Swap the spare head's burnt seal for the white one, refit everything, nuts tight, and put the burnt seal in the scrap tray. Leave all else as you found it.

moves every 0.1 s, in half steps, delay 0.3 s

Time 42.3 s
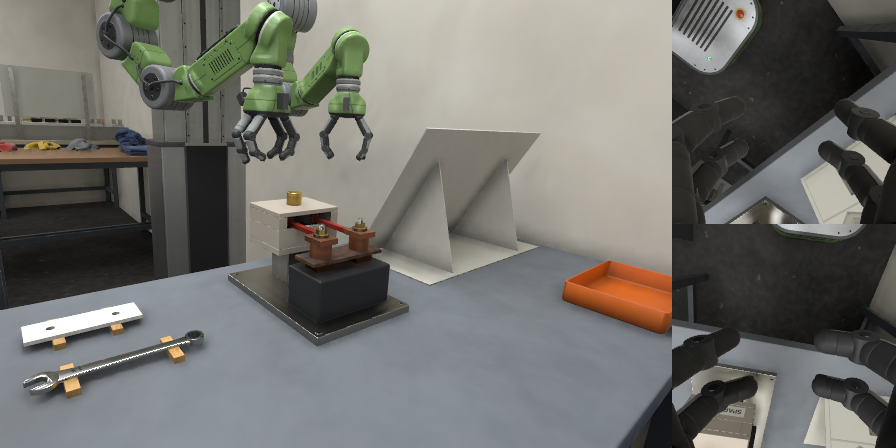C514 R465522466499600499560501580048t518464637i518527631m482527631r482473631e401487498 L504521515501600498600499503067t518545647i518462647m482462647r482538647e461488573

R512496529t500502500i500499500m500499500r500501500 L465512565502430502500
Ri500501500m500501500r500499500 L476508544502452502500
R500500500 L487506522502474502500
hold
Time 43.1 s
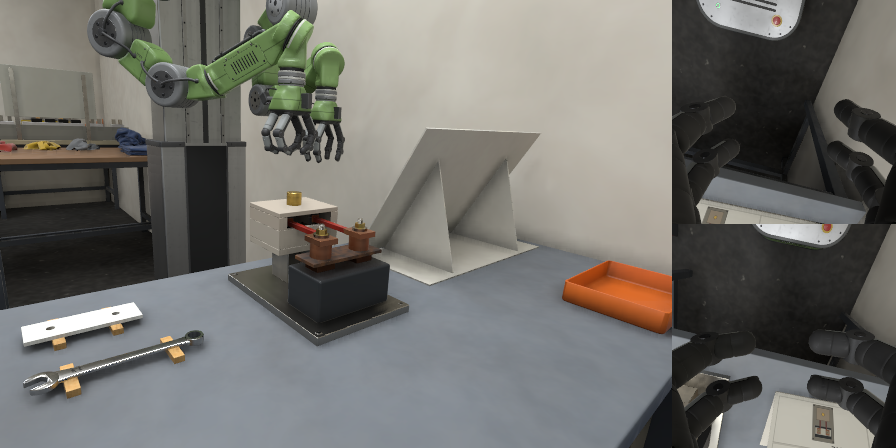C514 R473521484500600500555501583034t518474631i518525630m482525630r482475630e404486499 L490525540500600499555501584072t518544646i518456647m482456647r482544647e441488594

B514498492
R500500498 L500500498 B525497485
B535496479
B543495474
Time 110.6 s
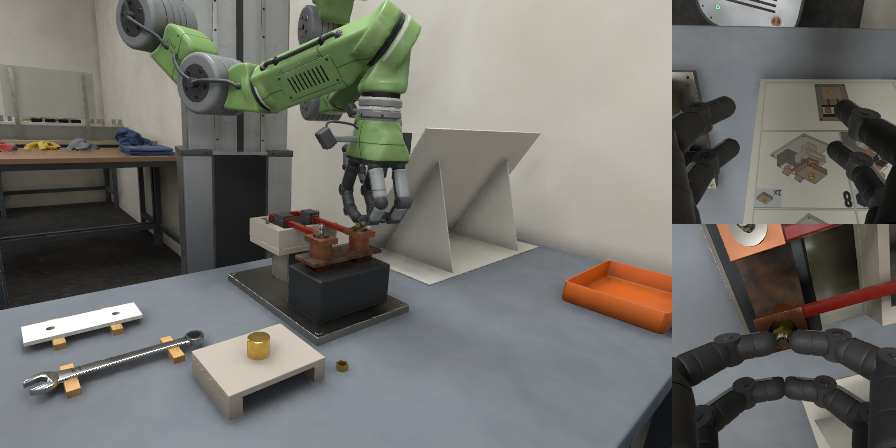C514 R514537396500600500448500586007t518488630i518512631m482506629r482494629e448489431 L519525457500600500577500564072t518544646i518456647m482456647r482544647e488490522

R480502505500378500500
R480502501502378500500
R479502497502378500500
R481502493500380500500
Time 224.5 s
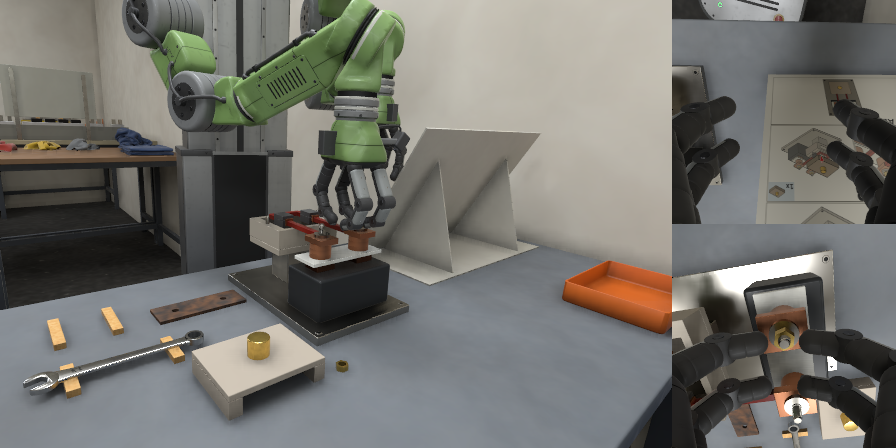C514 R506537391500600500559500419019t518482631i518518631m482517630r482483630e444496430 L518525454500600500577500564071t518544647i518457646m482456647r482544646e490483523

R516500500500384500500
R517498504500384500500
R515498506500384500500
R512498511500384500500
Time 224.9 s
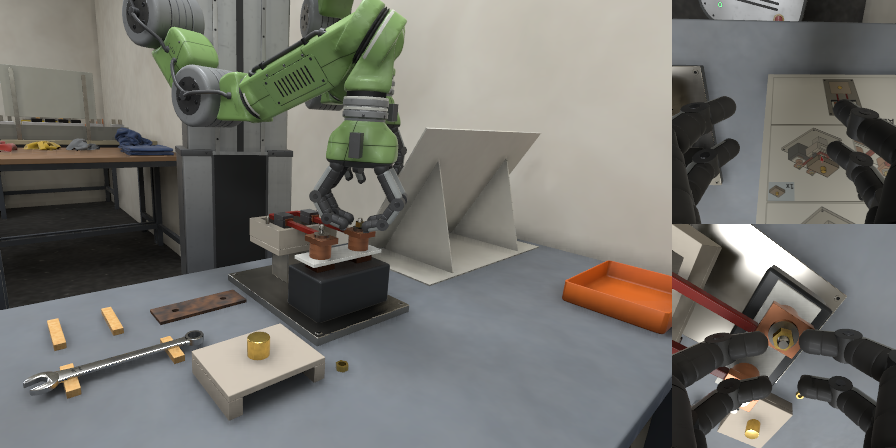C514 R509537389500600500599500484019t518482631i518518631m482517630r482483630e446493429 L518525454500600500577500564071t518544647i518457646m482456647r482544646e490483523

R510498513500384500500
R508500515500384498500
R504498518500384498500
R503498520500384500500
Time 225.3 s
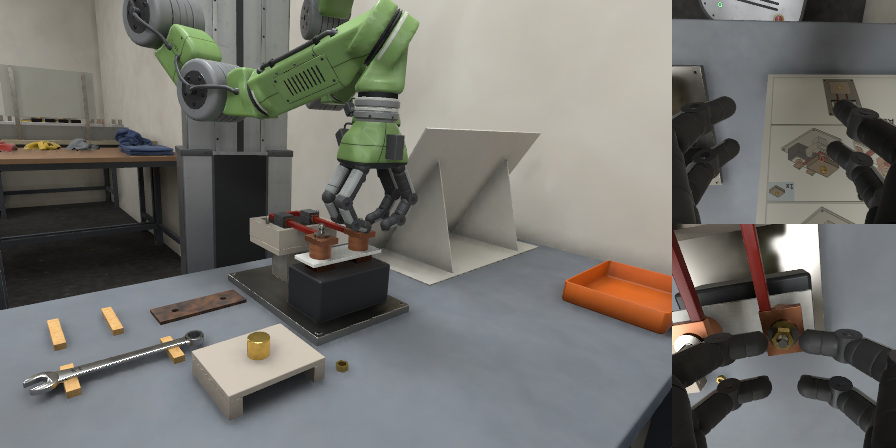C514 R513537390499600500578501562019t518482631i518518631m482517630r482483630e448491429 L518525454500600500577500564071t518544647i518457646m482456647r482544646e490483523

R499498518500384500500
R495500519500384500500
R490500517500384500500
R488498516500384500500
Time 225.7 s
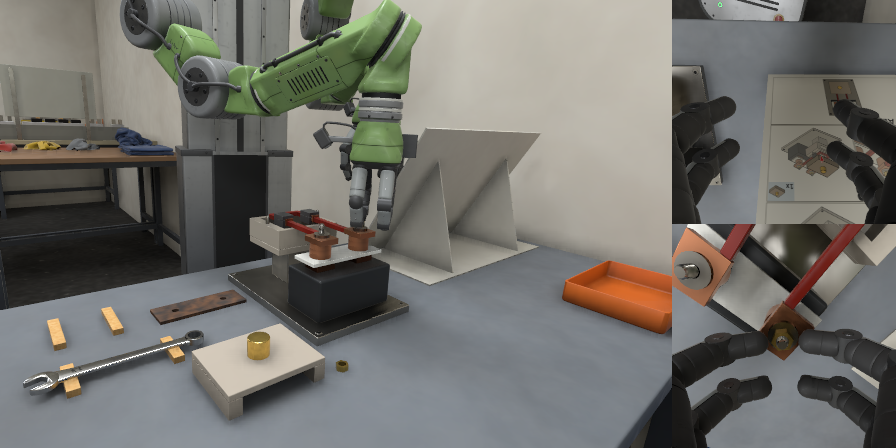C514 R514537393500600500507500600019t518482631i518518631m482517630r482483630e448490430 L518525454500600500577500564071t518544647i518457646m482456647r482544646e490483523

R486498512500384500500
R483498510500384500500
R481500509500386500500
R480500505500384500500
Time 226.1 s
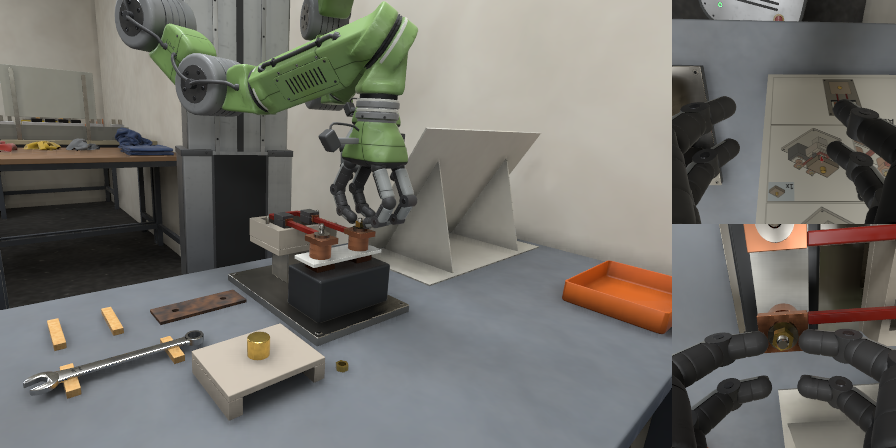C514 R513537397500600500431500572019t518482631i518518631m482517630r482483630e446489432 L518525454500600500577500564071t518544647i518457646m482456647r482544646e490483523

R480500499500384500500
R481498495500384500500
R483498492500384500500
R485498492500392500500
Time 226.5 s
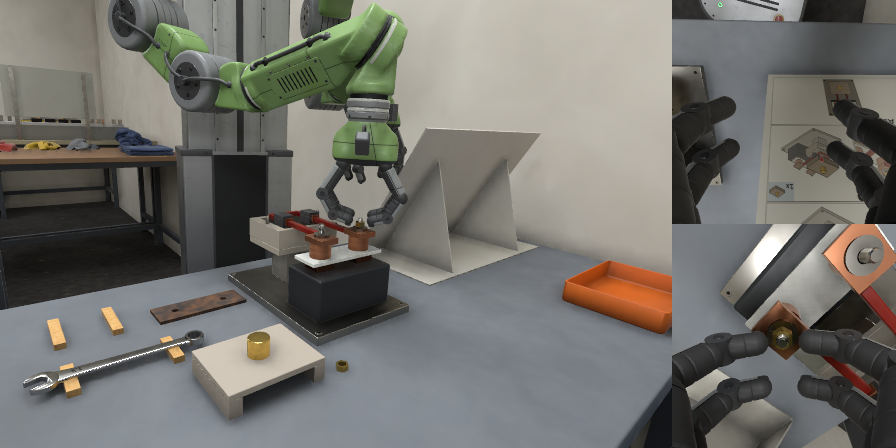C514 R510537398500600500400500498019t518482631i518518631m482517630r482483630e443488434 L518525454500600500577500564071t518544647i518457646m482456647r482544646e490483523

R491498493500432500500
R496500499500472500500
hold
hold
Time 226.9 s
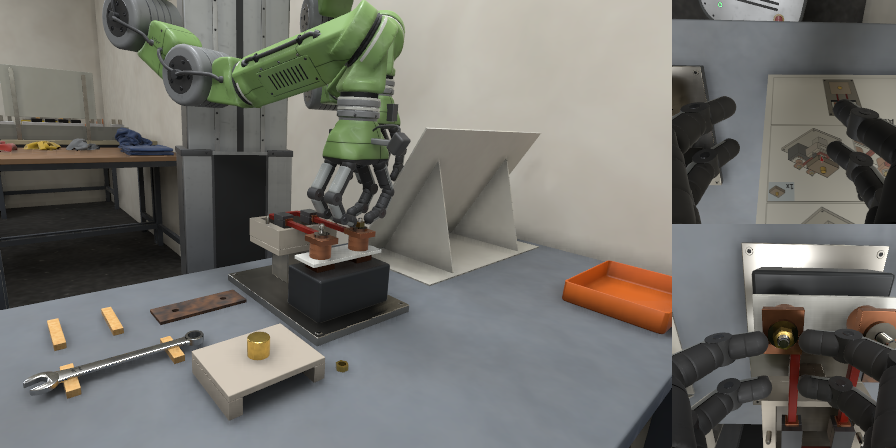C514 R506537397500600500433500426019t518482631i518518631m482517630r482483630e440485434 L518525454500600500577500564071t518544647i518457646m482456647r482544646e490483523

Rt500503500i500497500m500497500r500503500
Rt500506500i500495500m500495500r500505500
Ri500495500
Rt500504500i500495500m500495500r500505500
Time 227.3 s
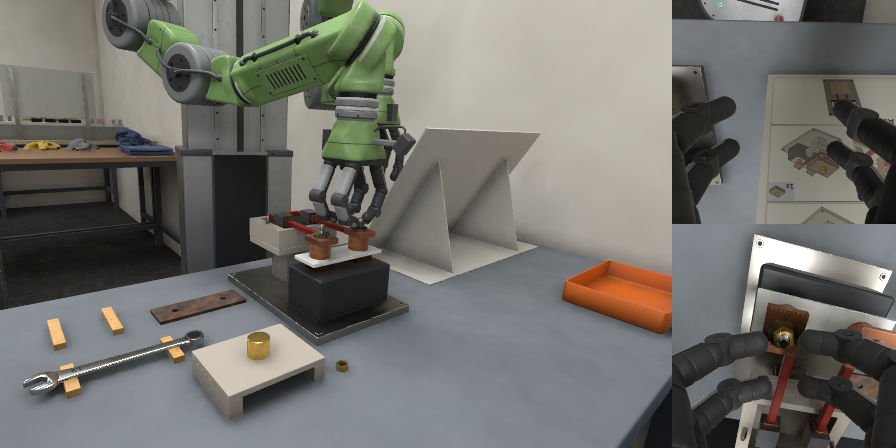C514 R506537396500600500442500418019t518483631i518518631m482517630r482483630e440485434 L518525454500600500577500564071t518544647i518457646m482456647r482544646e490483523

Rt500498500i500498500m500498500r500501500
Rt500500499i500497498m500498499r500502499
Rt500502497i500494496m500496497r500505497
Rt500505497i500492495m500494496r500507496
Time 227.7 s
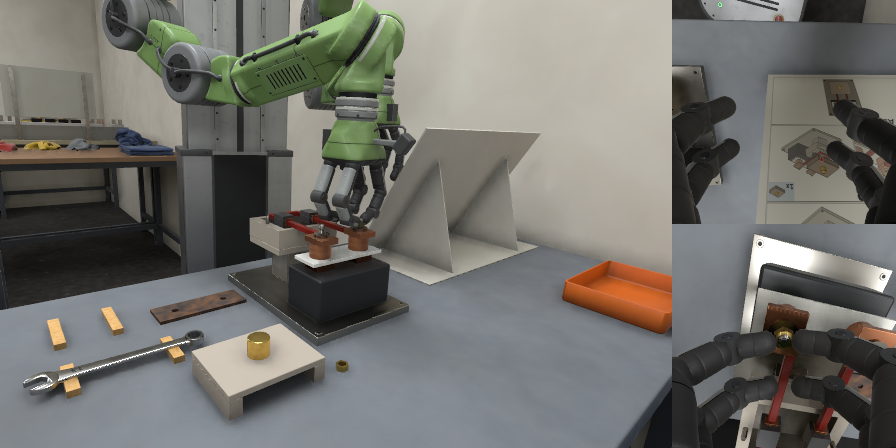C514 R506537396500600500442500419009t518488631i518513631m482512631r482488631e440485434 L518525454500600500577500564071t518544647i518457646m482456647r482544646e490483523

R498498502500502500500t500502498i500495497m500497498r500503498
R501500504500510500500t500502500i500495498m500498500r500501500
R503500506500524500500t500503499i500494498r500501500
R507500507500562500500i500493497m500498499r500502499
R512500511500598500500t500504499i500492497m500497499r500503499
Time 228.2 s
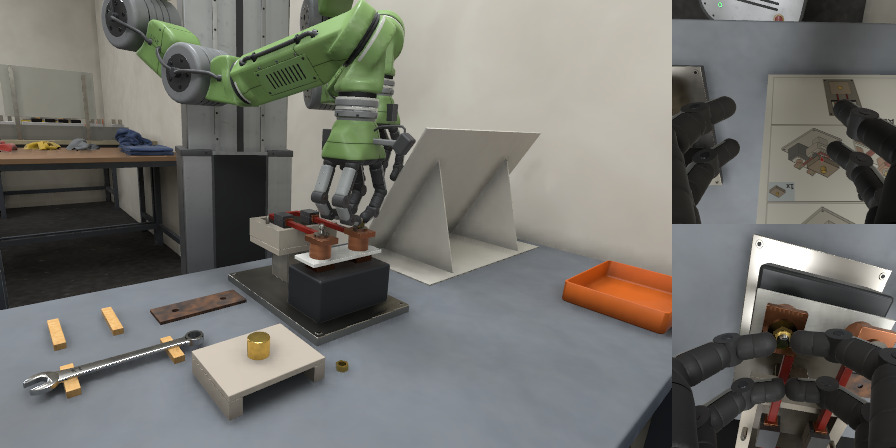C514 R506537396500600500442500419008t518488629i518512630m482507628r482493628e440485434 L518525454500600500577500564071t518544647i518457646m482456647r482544646e490483523

R516500510500616500500t500504498i500491496m500496498r500504498
R517500506500618500500t500505498i500490496
R516502502500620500500i500490495
R516502498500620500500
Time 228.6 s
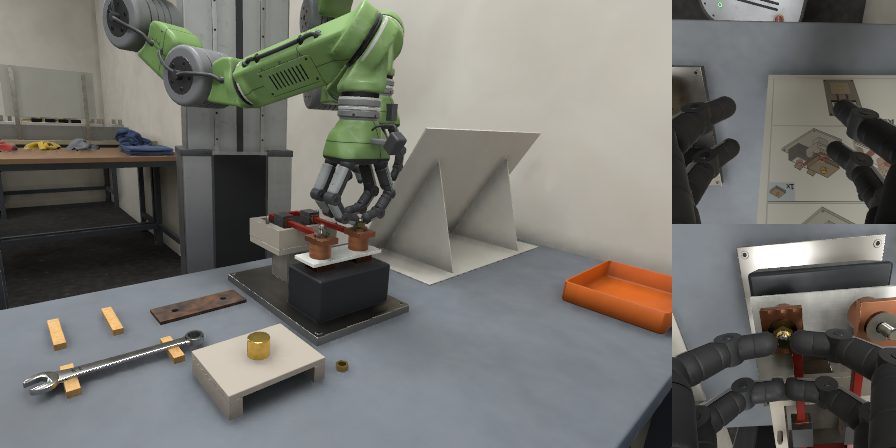C514 R507537397500600500414500449008t518488630i518512630m482507628r482493628e441486434 L518525454500600500577500564071t518544647i518457646m482456647r482544646e490483523

R515502494500620500500
R513502490500620500500
R511502488500620500500
R508502485500620498500
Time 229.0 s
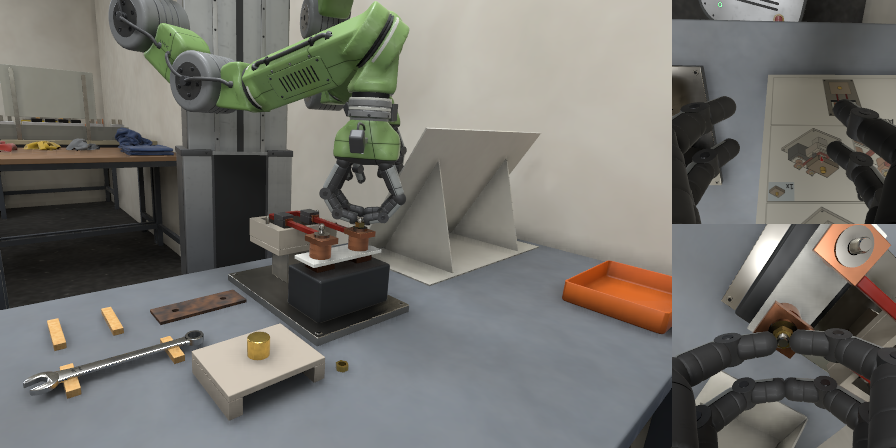C514 R511537398500600500405500531007t518488630i518512631m482506628r482494628e444488433 L518525454500600500577500564071t518544647i518457646m482456647r482544646e490483523

R504502483500622498500
R500502484500620500500
R496502482500620500500
R492502483500620500500
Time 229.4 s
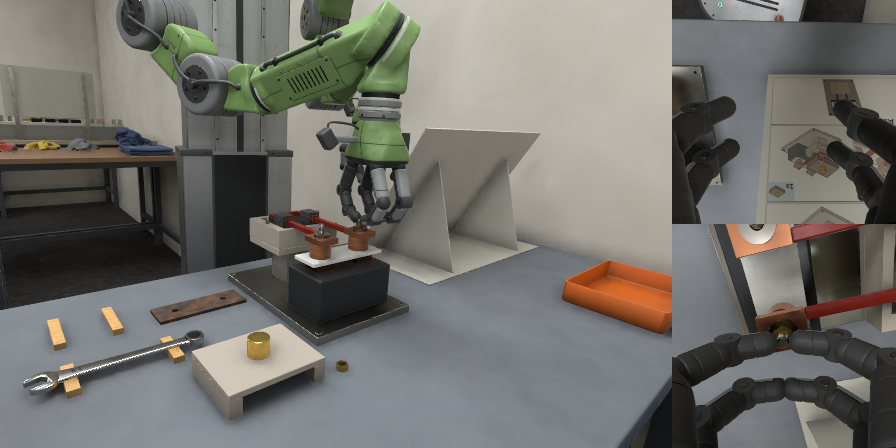C514 R514537395500600500461500592007t518488630i518512631m482506628r482494628e448489431 L518525454500600500577500564071t518544647i518457646m482456647r482544646e490483523

R488502486500622498500
R484502488500622498500
R483502492500620500500
R479502495500620500500
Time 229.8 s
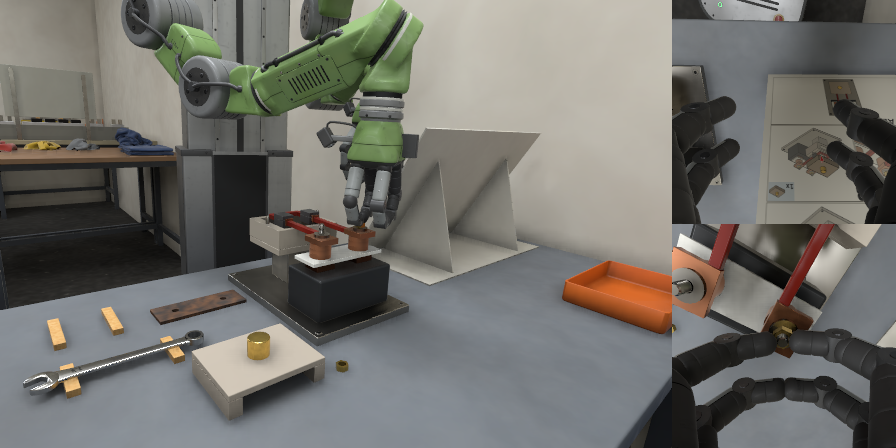C514 R514537392500600500544500590007t518488630i518512631m482506628r482494628e449490429 L518525454500600500577500564071t518544647i518457646m482456647r482544646e490483523

R480502499500620500500
R478502503500620500500
R479502507500620500500
R481502511500620500500
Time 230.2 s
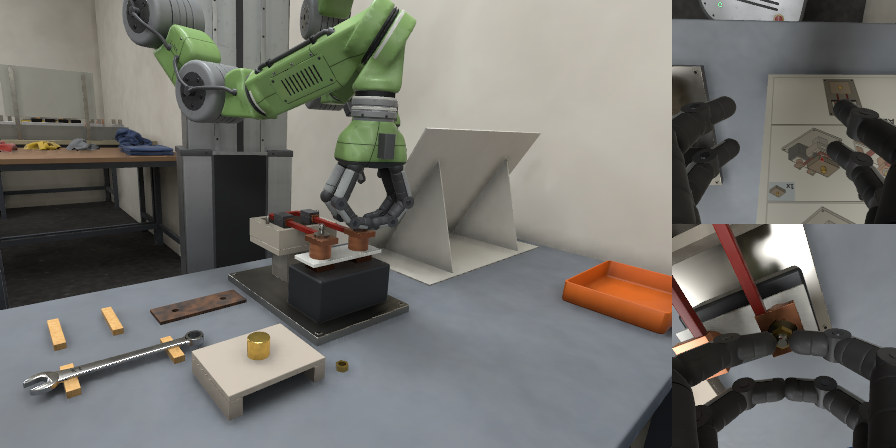C514 R511537389500600500597500525007t518488630i518511631m482506628r482494628e448492429 L518525454500600500577500564071t518544647i518457646m482456647r482544646e490483523

R484502514500620500500
R486502516500612500500
R492502513500572500500
R497502506500530500500
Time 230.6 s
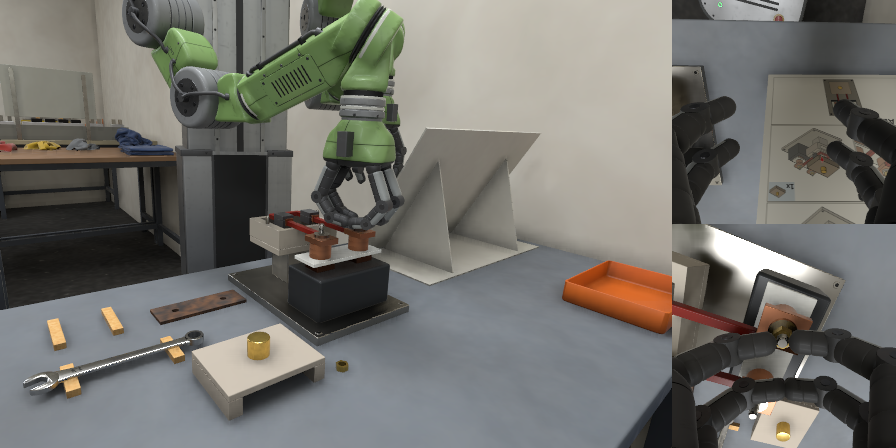C514 R507537390500600500582500443007t518488630i518511631m482506628r482494628e445495430 L518525454500600500577500564071t518544647i518457646m482456647r482544646e490483523

hold
hold
Rt500504498i500493496m500497499r500503499
Rt500501500i500497499m500499500r500501500
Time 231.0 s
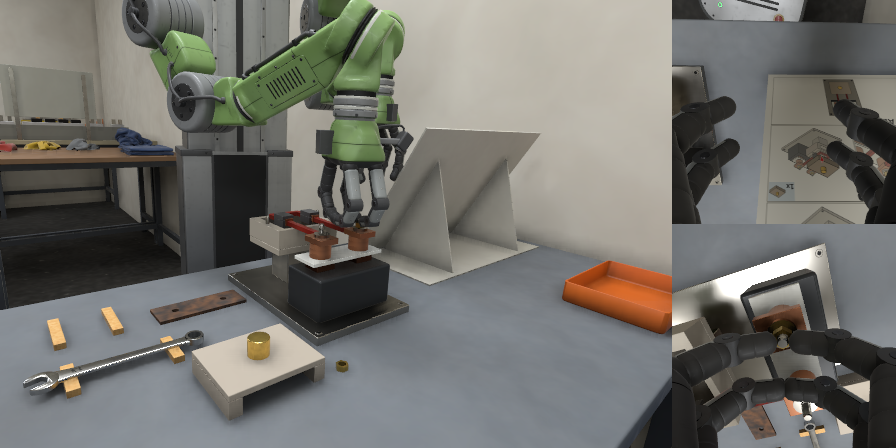C514 R506537391500600500541500409007t518488630i518511631m482506628r482494628e443496431 L518525454500600500577500564071t518544647i518457646m482456647r482544646e490483523

Rt500499500i500501500m500501500r500499500
Rt500498500r500499500
Rt500497500i500503500m500502500r500498500
Rt500497500i500503500m500503500r500497500
Rt500496500i500506500m500507500r500493500
Ri500504500m500507501r500492501
Rm500506502r500493502
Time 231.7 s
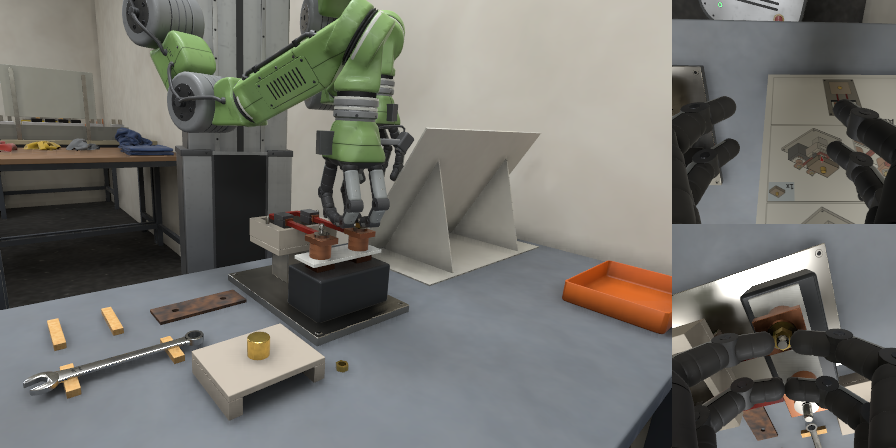C514 R506537392500600500541500409010t518486630i518513630m482508628r482492628e443496431 L518525454500600500577500564071t518544647i518457646m482456647r482544646e490483523

Rm500504502
R498498500500494500500
R500498498500470500500m500502501
R503498494500442500500t501500500
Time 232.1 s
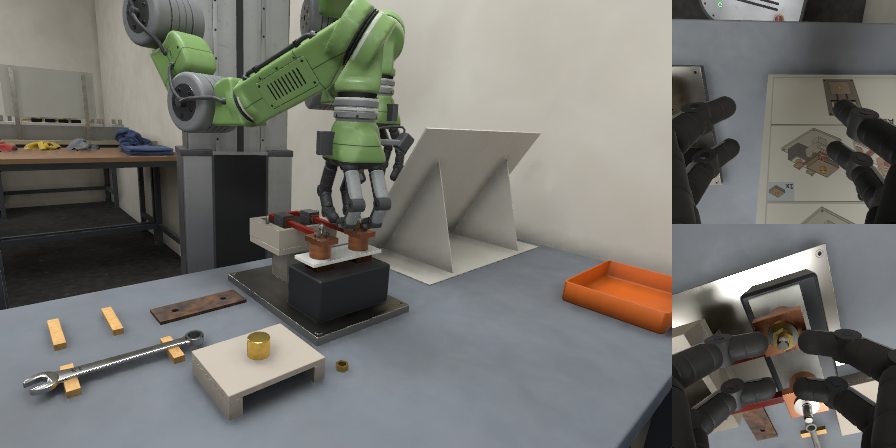C514 R506537392500600500541500409019t518482630i518517631m482515629r482485629e443496431 L518525454500600500577500564071t518544647i518457646m482456647r482544646e490483523

R507500491500414500500
R511500490498394500500
R513498492498386500500
R516498496500384500500
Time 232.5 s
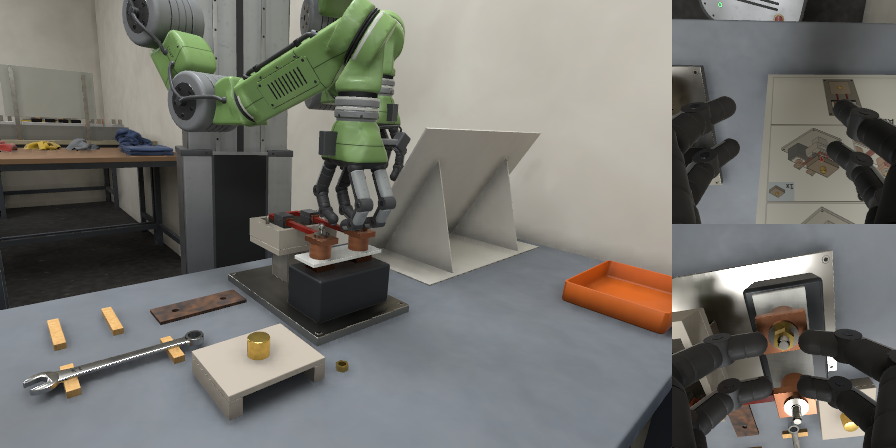C514 R506537391500600500559500419019t518482630i518518631m482517631r482483630e444496430 L518525454500600500577500564071t518544647i518457646m482456647r482544646e490483523

R516498500500384500500
R514498502500384500500
R513498506500384500500
R514498510500384498500
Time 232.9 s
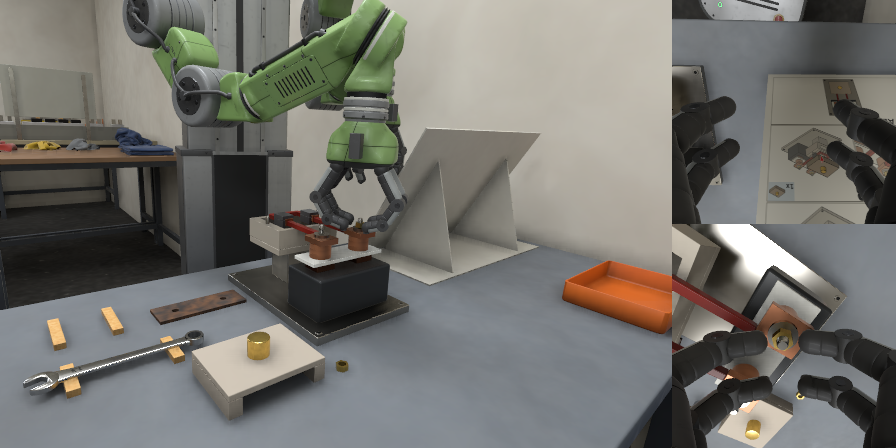C514 R509537389500600500599500484019t519482630i518518631m482517631r482483630e446494429 L518525454500600500577500564071t518544647i518457646m482456647r482544646e490483523

R512498514500384498500
R508498515500384500500
R504498518500384500500
R502498518500384500500
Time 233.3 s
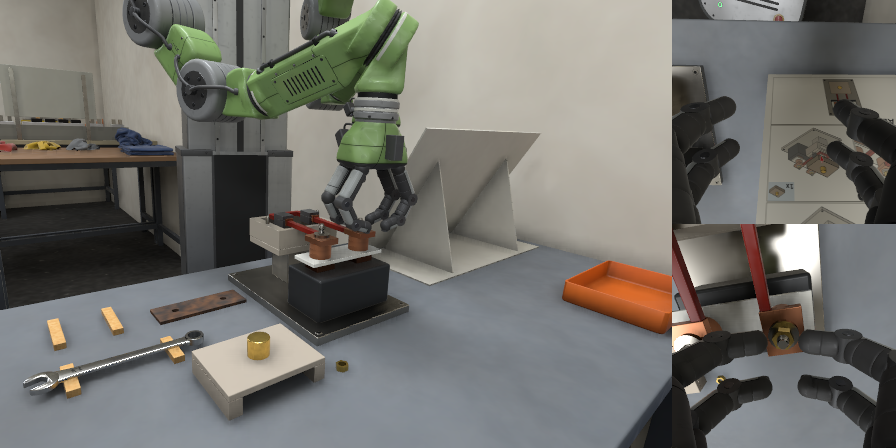C514 R513537390500600500578500562019t519482630i518518631m482517631r482483630e448491429 L518525454500600500577500564071t518544647i518457646m482456647r482544646e490483523

R499500518500384500500
R495500519500384500500
R490500517500386500500
R488498516500386500500
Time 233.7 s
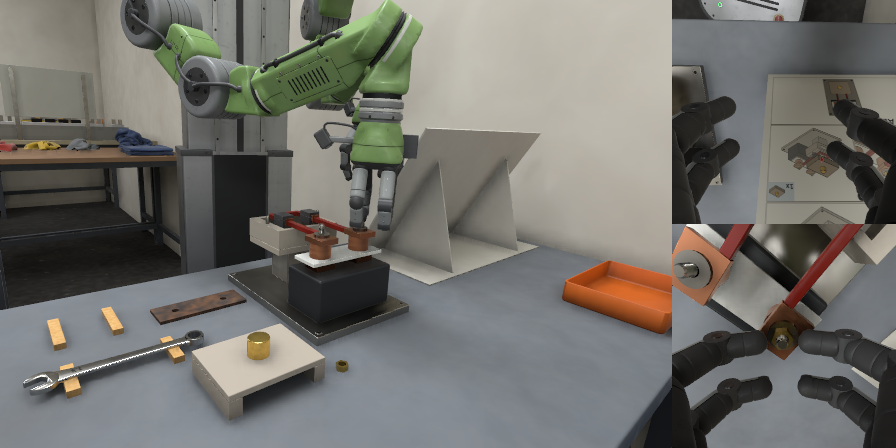C514 R514537393500600500507500600019t519482630i518518631m482517631r482483630e448490430 L518525454500600500577500564071t518544647i518457646m482456647r482544646e490483523

R486498514500384498500
R483498510500384500500
R481498507500384500500
R480498503500384500500
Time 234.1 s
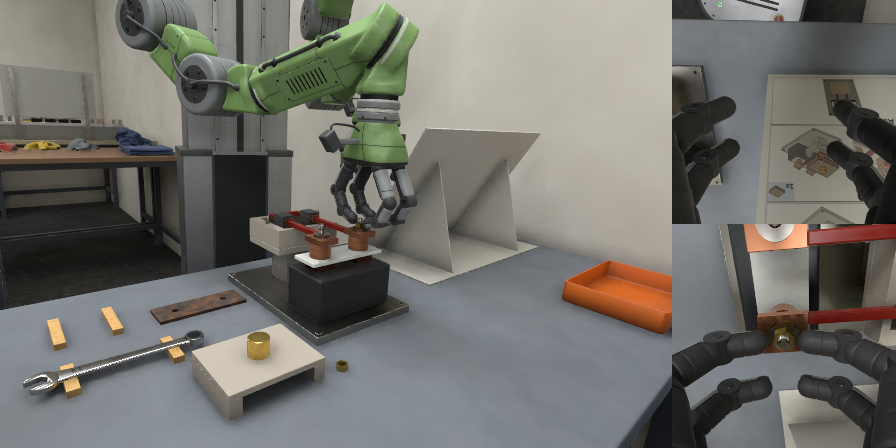C514 R513537396500600500431500573019t519482630i518518631m482517631r482483630e447489432 L518525454500600500577500564071t518544647i518457646m482456647r482544646e490483523

R480500501500384500500
R481500497500384500500
R483500492500384500500
R485498492500392500500
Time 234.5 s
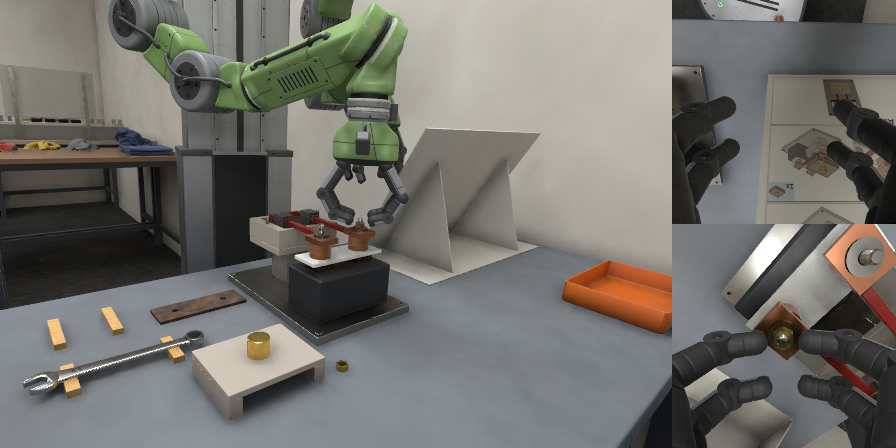C514 R510537398500600500400500498019t519482630i518518631m482517631r482483630e443488434 L518525454500600500577500564071t518544647i518457646m482456647r482544646e490483523

R491498493500430500500
R496500499500472500500
hold
hold
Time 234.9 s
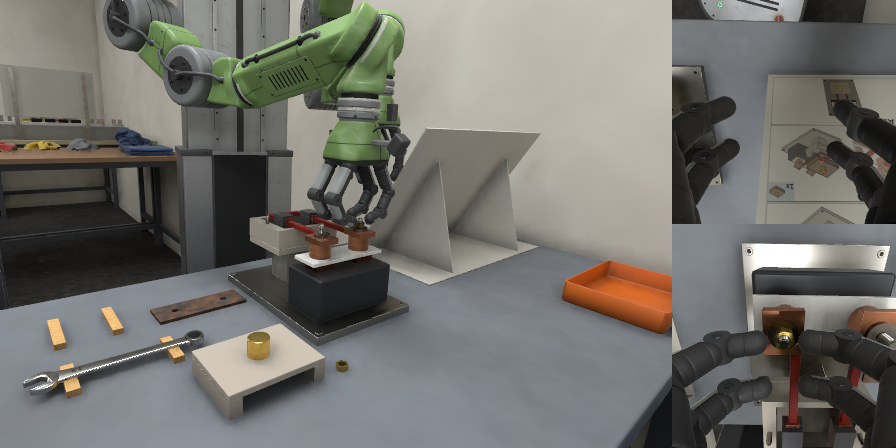C514 R507537397500600500432500426019t519482630i518518631m482517631r482483630e440486434 L518525454500600500577500564071t518544647i518457646m482456647r482544646e490483523

Rt500503500i500497500m500497500r500502500
Rt500505500i500495500m500495500r500504500
Rm500495500r500504500
Rt500504500i500495500m500495500r500504500
Rt500503501i500496500m500496500r500504501
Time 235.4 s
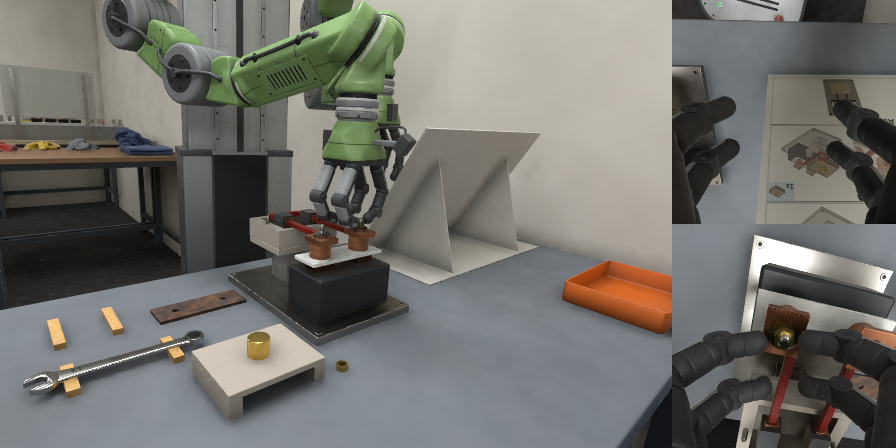C514 R506537396500600500442500419019t519483630i518517631m482517631r482483630e440485434 L518525454500600500577500564071t518544647i518457646m482456647r482544646e490483523

Ri500500499
Rt500500499i500497498m500498498r500502499
Rt500501498i500494497m500496497r500504497
R498500500500502500500t500503498i500492497m500494497r500505497
